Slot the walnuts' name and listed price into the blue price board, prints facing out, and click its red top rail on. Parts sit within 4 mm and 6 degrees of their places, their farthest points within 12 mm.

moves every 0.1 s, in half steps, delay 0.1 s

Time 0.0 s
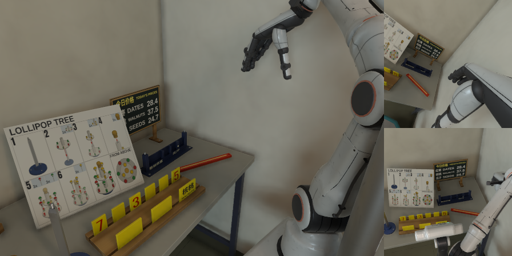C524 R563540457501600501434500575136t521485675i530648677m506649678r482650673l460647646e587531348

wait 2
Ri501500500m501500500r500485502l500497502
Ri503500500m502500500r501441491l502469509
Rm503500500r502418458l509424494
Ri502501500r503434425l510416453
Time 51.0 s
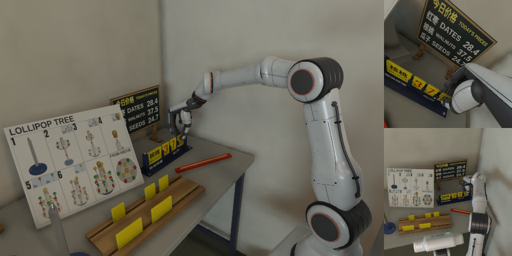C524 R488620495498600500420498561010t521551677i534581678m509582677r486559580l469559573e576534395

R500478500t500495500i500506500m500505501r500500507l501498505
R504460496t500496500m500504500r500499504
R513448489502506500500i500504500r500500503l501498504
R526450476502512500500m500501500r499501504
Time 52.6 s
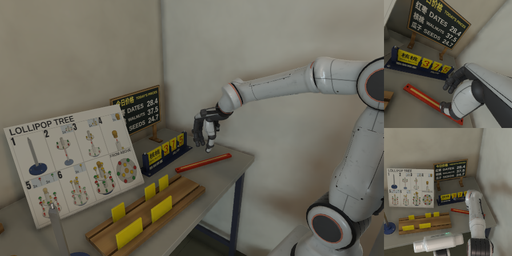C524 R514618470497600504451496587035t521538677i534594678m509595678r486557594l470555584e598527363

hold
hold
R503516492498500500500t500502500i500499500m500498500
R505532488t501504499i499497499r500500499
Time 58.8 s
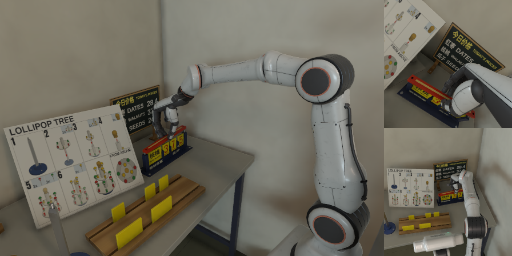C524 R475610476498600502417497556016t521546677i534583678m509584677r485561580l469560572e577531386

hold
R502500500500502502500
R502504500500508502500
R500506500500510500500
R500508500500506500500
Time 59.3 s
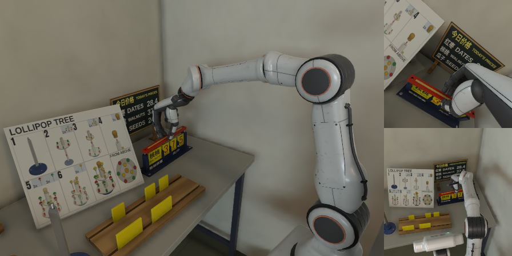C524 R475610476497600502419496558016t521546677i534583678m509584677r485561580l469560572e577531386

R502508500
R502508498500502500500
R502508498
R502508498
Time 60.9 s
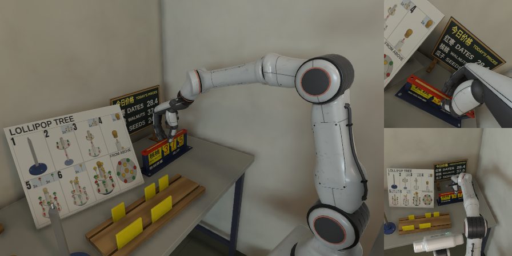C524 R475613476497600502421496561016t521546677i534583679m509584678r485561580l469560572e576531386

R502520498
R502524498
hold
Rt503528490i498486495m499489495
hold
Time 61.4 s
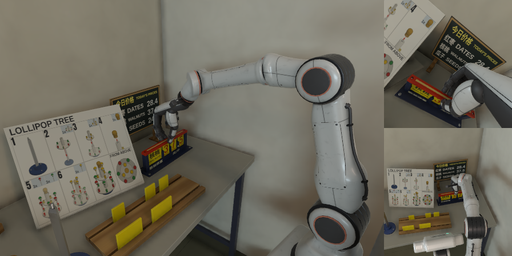C524 R475614476496600503421496561016t521546676i534582678m509584677r485561580l469560572e576531386

hold
R502516498
R502510498
R502504498
R502498498
hold
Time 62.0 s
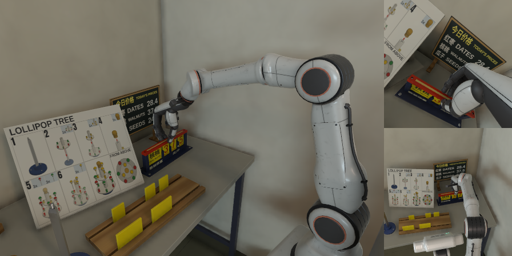C524 R475614476497600502421496561015t521547676i535583678m509584677r485561580l469560572e576531386

hold
R500496498
R500494498
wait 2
Rt502514496i498493498m499494498
Rt501500500i500500501m500499500
Rt500499500i500501500m500501500
Rt500499499i500501499m500501499
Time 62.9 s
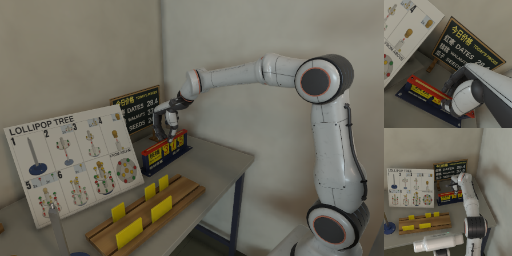C524 R475613476497600502421497561017t521546677i534583679m509585678r485561580l469560572e576531386

Rt500499499i500502499m500502499
Rt500498500i500503500m500503500
Rt500496500i500507500m500505500r500497504l501497503
Rt501498501m500504501r501496505l500498504
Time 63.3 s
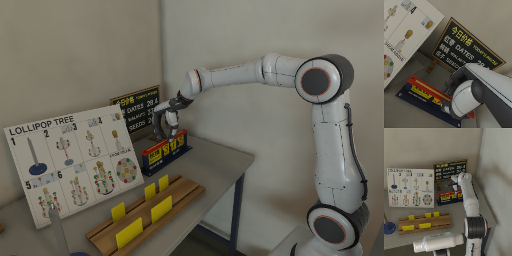C524 R474613476497600502421497561022t521544676i534586678m509587677r485561580l469560572e576531386

Rr500498508l501498508
Rr500499505l501499505
R502490500t500495500i499505500m500506500r500500503
R502474500t500491500i499509500m500509500r500500503l500500502
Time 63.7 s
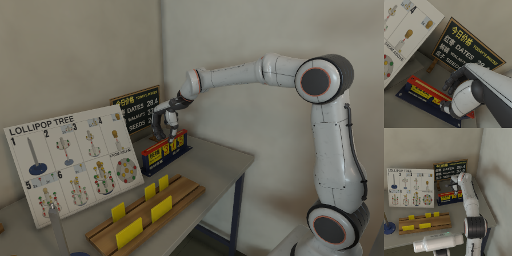C524 R474613476497600502421497561028t521541677i534591678m509591678r486557588l469556580e576531386

R508456495r500500503l500500502
R521440487t500496500r500500503l500500502
R540440473r500500503l501500502
R563456458498500498500
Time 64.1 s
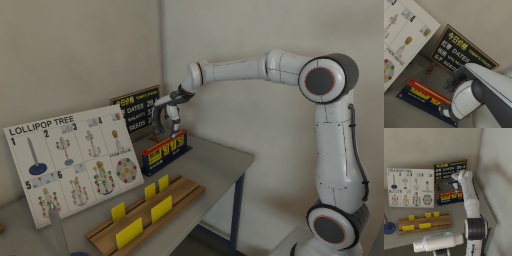C524 R476605475497600502421496561046t521533677i533600678m509600678r486557591l469556582e579530383

R578472447496500496500l501499502
R580478448
R570484453498498496500
R548490467
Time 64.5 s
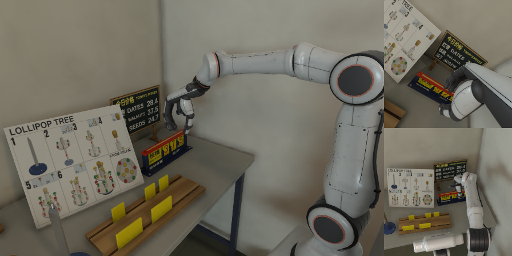C524 R491597465498600501421497561046t521533677i533600678m509600678r486557594l470555585e591527371

R529496480496500496500
hold
R504500498
hold
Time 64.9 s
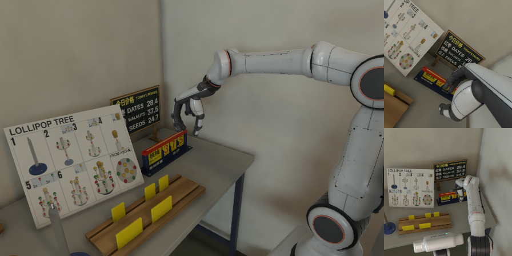C524 R498596460499600501421499561046t521533677i533600678m509600678r486557594l470555585e596527365

hold
hold
hold
R500500502
hold
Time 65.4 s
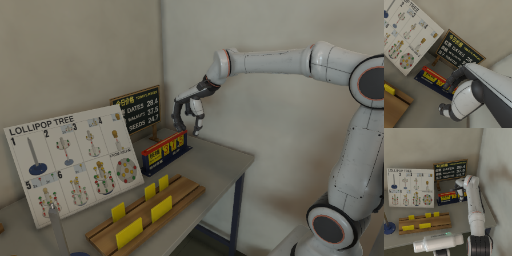C524 R498596460500600500421500561046t521533677i533600678m509600678r486557594l470555585e596527366

hold
hold
hold
hold
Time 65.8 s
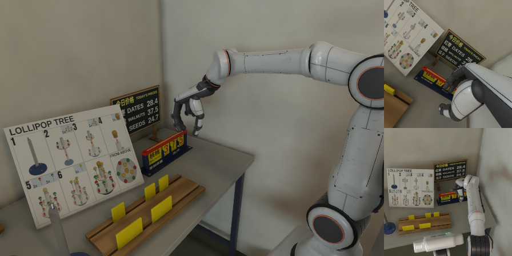C524 R498596460500600500421500561046t521533677i533600678m509600678r486557594l470555585e595527366

hold
hold
hold
hold
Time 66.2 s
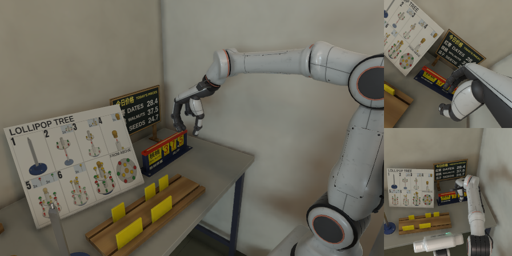C524 R498596460500600500421500561046t521533677i533600678m509600678r486557594l470555585e595527366

done
